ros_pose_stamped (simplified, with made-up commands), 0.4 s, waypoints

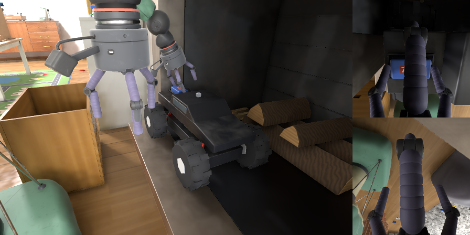R 385 -318 269, 1 -1 -100, 74 -67 1, 102. L 746 -33 196, 41 -9 -91, 25 -95 21, 88. Camera 259 -621 426, 54 72 -44, 80 -60 0
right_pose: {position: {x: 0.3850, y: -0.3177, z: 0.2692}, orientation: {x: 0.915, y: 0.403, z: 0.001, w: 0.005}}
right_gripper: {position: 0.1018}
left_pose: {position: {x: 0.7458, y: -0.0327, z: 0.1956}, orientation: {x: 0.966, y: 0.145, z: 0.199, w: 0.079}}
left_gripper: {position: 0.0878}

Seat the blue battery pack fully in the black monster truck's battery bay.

right_pose: {position: {x: 0.3852, y: -0.3176, z: 0.2692}, orientation: {x: 0.915, y: 0.403, z: 0.001, w: 0.005}}
left_pose: {position: {x: 0.7447, y: -0.0354, z: 0.1953}, orientation: {x: 0.966, y: 0.146, z: 0.197, w: 0.083}}
left_gripper: {position: 0.1019}
